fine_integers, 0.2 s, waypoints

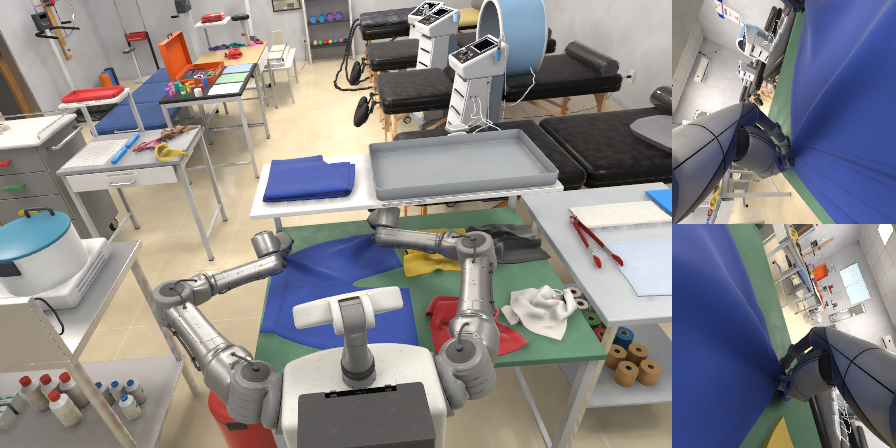R 872 -154 17, 32 -34 -89, 84 53 10, 0, tips 18 48 133, 24 63 134, 4 54 136, -11 54 131. L 796 244 19, 36 32 -88, -79 61 -10, 0, tips 17 -44 134, 25 -59 135, 4 -54 136, -11 -52 132. Base. Camera -486 -1 1028, 82 2 -57, -5 -99 -10
87208,-15421,1724,13158,23272,-1946,0,1819,4763,13268,2426,6285,13357,371,5360,13647,-1129,5422,13147,79585,24408,1860,-11974,23643,1710,0,1749,-4411,13405,2464,-5901,13476,414,-5359,13626,-1106,-5157,13152,0,0,0

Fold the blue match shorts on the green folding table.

87114,-15526,1553,13152,23157,-1771,0,2185,7773,11593,2262,4989,12863,561,4038,12913,-1122,5523,13167,79582,24509,1625,-11984,23575,1570,0,2136,-7845,11528,2138,-4134,12650,544,-4095,12941,-1106,-5159,13155,-7,7,0
